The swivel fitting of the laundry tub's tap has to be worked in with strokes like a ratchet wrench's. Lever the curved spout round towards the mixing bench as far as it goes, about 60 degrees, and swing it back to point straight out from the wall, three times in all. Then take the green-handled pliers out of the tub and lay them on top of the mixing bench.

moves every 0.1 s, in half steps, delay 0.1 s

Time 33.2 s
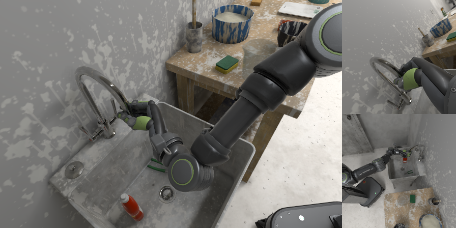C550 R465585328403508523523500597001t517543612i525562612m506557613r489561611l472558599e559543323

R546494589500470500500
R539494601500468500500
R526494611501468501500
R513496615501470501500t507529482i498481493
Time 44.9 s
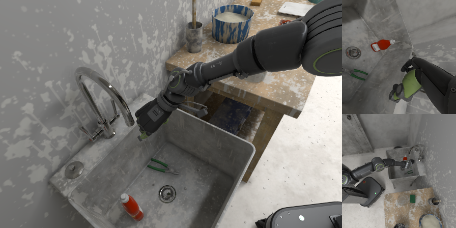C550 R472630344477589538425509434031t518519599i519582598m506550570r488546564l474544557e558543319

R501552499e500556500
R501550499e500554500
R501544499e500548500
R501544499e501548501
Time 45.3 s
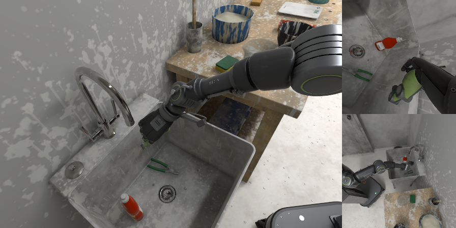C550 R472643344477589538425509434034t518517599i519584598m506550570r488546564l474544558e558557319

R501546499e501548501
R501542499e500546500
R501542499e500546500
R501542499e500546500
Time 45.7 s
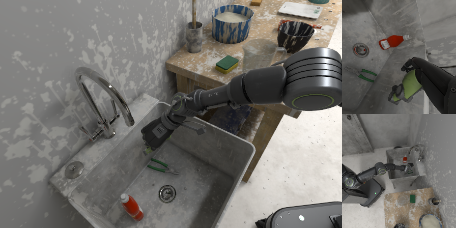C550 R472652344477589538425509434034t518517599i519584598m506550570r488546564l474544558e558567319

R501544499e500548500
R501544499e501546499
R501546499e500550500
R501544499e501546501
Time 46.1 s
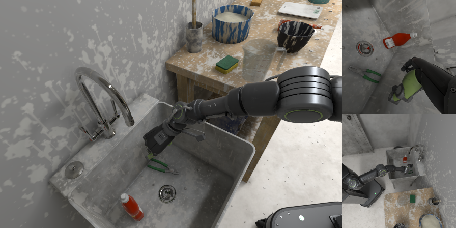C550 R472662344477589538425509434034t518517599i519584598m506550570r488546564l474544558e558577319

R501546499e501548501
R501544499e501546499
R503544500e499548499
R501538499e500542500
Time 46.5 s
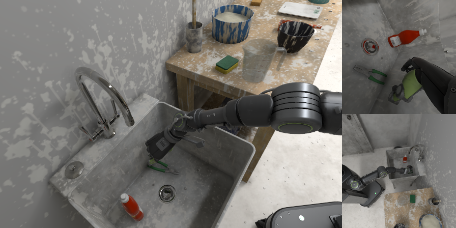C550 R472672344477589538425509434034t518517599i519584598m506550570r488546564l474544558e558586319

R501538499e500542500
R501536499e500540500
R501528499e500532500
R501518499
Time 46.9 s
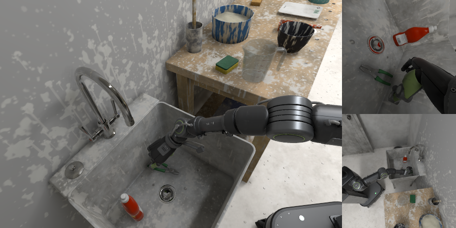C550 R472679344477589538425509434034t518517599i519584598m506550570r488546564l474544558e558592318

hold
hold
hold
hold
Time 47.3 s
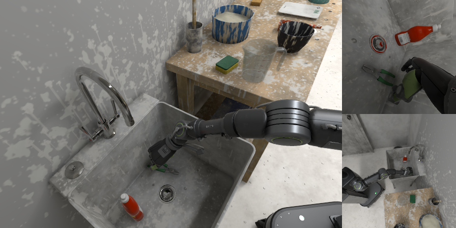C550 R472682344477589538425509434034t518517599i519584598m506550570r488546564l474544558e558595319

hold
R500510500
R500524500
R500544500
R500554500
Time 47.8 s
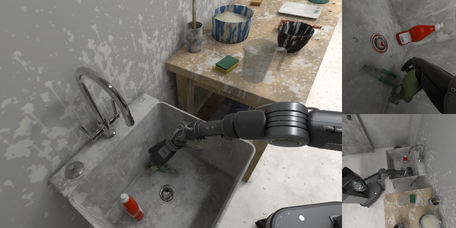C550 R472684344477590538425509434034t518517599i519584598m506550570r488546564l474544558e558598319

R500552500
R500542500
R500530500
R501522499
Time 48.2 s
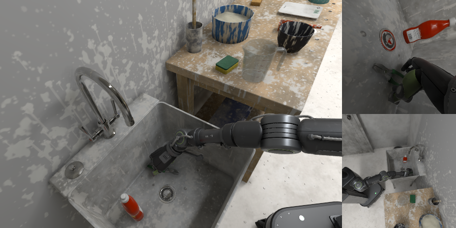C550 R472695344477590538425509434034t518517599i519584598m506550570r488546564l474544558e559610320

R501510499
R501504499
Ri500500501
hold
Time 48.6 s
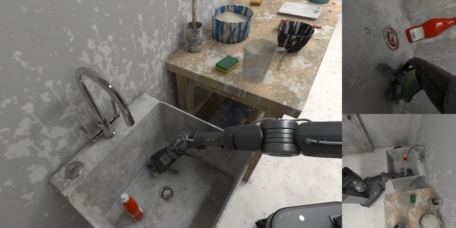C550 R472698344477589538425508434033t518517599i519583597m506550570r488546564l474544558e561615321

Rt500503498i500497500
Rt500505498i500495500
hold
Rt500505499i501495500
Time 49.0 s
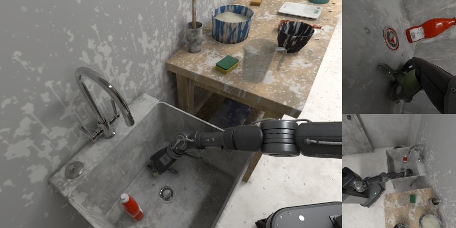C550 R471698344476590538425508434029t518520598i519581597m506550570r488546564l474544558e561615321

Rt500502500i500499500
Rt501507498i501492498m500500499r500500499l500500499
Rt501515496i502485496m500500497r500500497l500500498
Rt502521492i503480493l501500498
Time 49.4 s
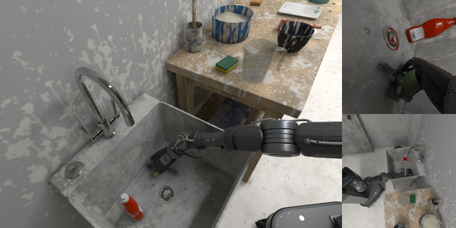C550 R472698344477589538425508434025t518523597i519578597m506550569r488546563l474544557e561615321

R503500500m500500497l501500498
R503494500t502521492i503480493m500500497r500500498l501500498
R503484500r500500498
R500466497t502519492i503482494m500500497r500500498l500500498
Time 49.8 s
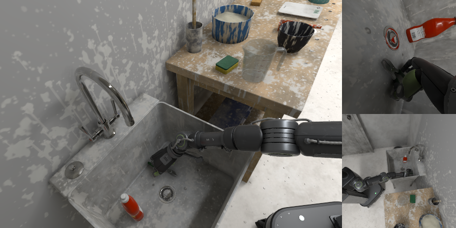C550 R472698345477590538425509434023t518524598i519577597m506550566r488546560l475544555e560614321

R500452497t501515493i502486495r500500498l500500498
R501446499t502518492i503484494m500500498r500500498
R503448500t502519491i503482493m500500498r500500498l500500498
R501458499t502520490i503481492m500500498r500500498
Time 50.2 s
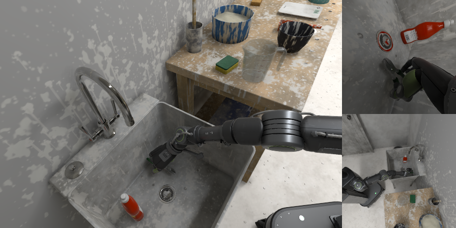C550 R472688345477589538425509434023t519525598i520577598m506550563r488546558l475544552e558601319

R501470499t502522489i503480492
R501486499l500501499
R501492499r499501499
hold
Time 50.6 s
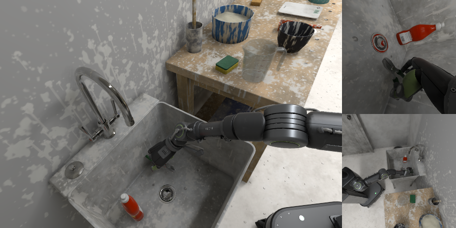C550 R472684344477590538425509434022t519525599i519577598m506550562r488546556l475545551e557598318

hold
R501484499
R504468499
R511444500
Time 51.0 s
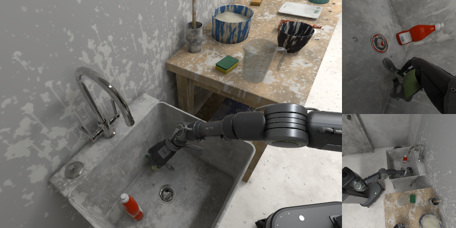C550 R472682344477589538425509434022t519525599i519577598m506550562r488547556l475545551e557595318

R520424503500502500500
R528402506500510500500e520402489
R535386508500518500500e530392479
R544376511501524499500e536394465
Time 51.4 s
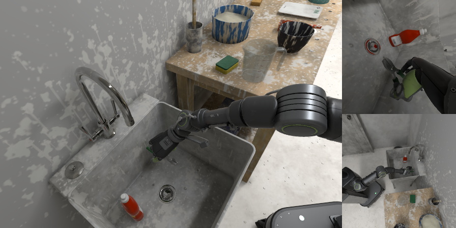C550 R476667345478589539422508437022t519525599i519577598m506550562r488547556l475545551e559582317

R546372516501528499500
R548376523500532500500
R549380531499534499500
R552386542499536499500
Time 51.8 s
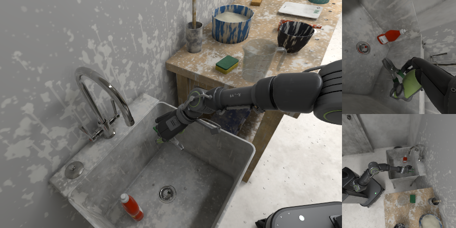C550 R485642350486589543412508454022t519525599i519577598m506550562r488547556l475545551e568562308

R551390553501536499500
R553402569501538499500
R552412583501538499500e511488492
R551430596500538500500
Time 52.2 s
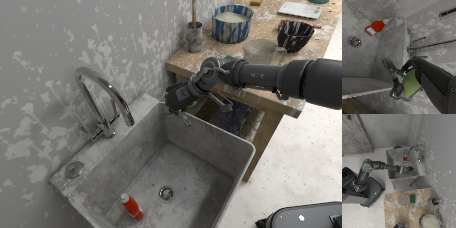C550 R496622362498589545403509478022t519525599i519577598m506550562r488547556l475545551e574555299

R549444606500538500500
R547458613500538500500
R546468614501538499500
R550478618501538499500
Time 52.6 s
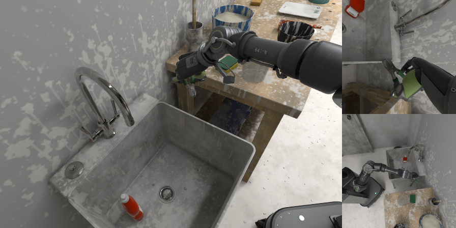C550 R507611387512590543401509508022t519525599i519577598m506550562r488547556l475545551e572557306

R552486617501534501500e492522566
R557492617501534501500e496522573
R557500614501532501500e497528575
R559508610501530499500e500536578
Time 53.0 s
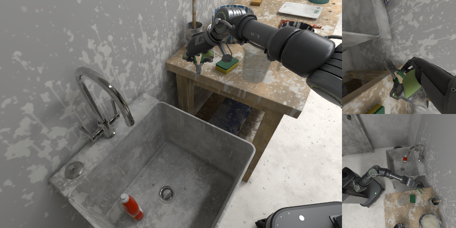C550 R518609411521590538406509532022t519525599i519577598m506550562r488547556l475545551e570562321

R559514607501528499500e508542578
R553514593503524500500
R545512576501518501500
R532506550501510501500
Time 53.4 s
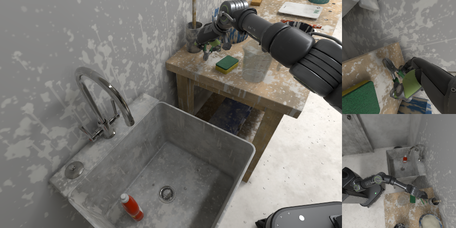C550 R529613429528590534412510547022t519525599i519577598m506550562r488547556l475545551e571568333

R519502531
R510500513
hold
hold
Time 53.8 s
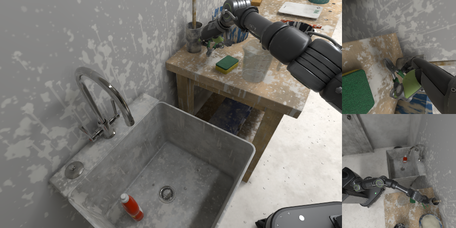C550 R532614436529590534414509550022t519525599i519577598m506550562r488547556l475545551e574572340

hold
R500496497
hold
R500500497
R500508497
R500522497
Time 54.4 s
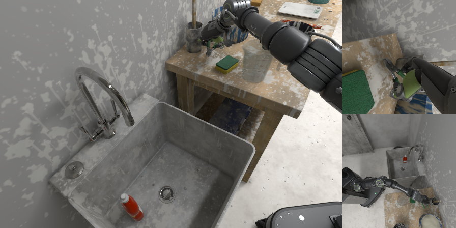C550 R532614436529590534414509549022t519525599i519577598m506550562r488547556l475545551e574572340

R500534497
R501538499
R501532499
R501524499
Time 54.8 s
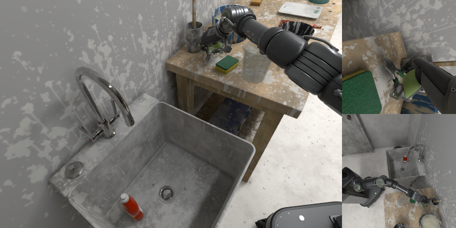C550 R532622436529590534414509549022t519525599i519577598m506550562r488547556l475545551e572574339

R500518497
R500512497
hold
R501502499
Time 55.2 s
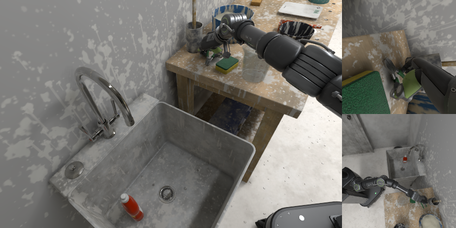C550 R532625436529589534414509549022t518525598i519577598m506550562r488547556l475545551e572575339

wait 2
Rt501511496i502489497
Rt501500500i500499500
Rt500499500i500501500
Rt500498500i500502500
Rt500497501i500503500
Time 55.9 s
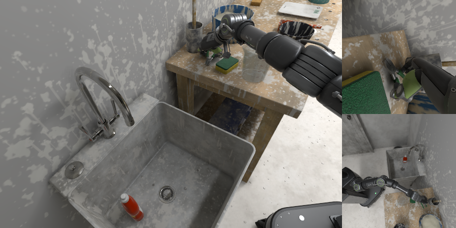C550 R532625436529590534414509549023t518524598i519578598m506550562r488547556l475545551e572575339

Rt500496501i500504500
Rt500494501i499507501m500500503r500499502l500499503
Ri499508501m500499506r500499505
Rm500499506l500499505
